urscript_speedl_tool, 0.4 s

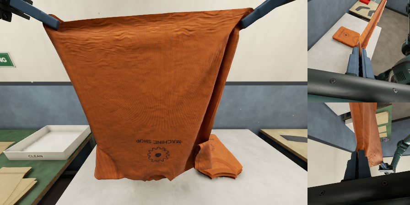R 220 -88 297, -74 62 27, -24 14 -96, 3. L -239 -85 298, 85 47 24, 27 0 -96, 3. Base. Head 0 22. Camera 1469, 0 37 93, 100 0 0

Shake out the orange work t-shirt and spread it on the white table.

speedl(in_tool([0.070, 0.090, 0.031, 0.00, 0.00, 0.00]), a=5) # right
rq_move(255) # right
speedl(in_tool([-0.087, 0.079, 0.023, 0.00, 0.00, -0.01]), a=5) # left
rq_move(244) # left
set_base([0.000, 0.000, 0.000])
set_head([0.00, 0.00])
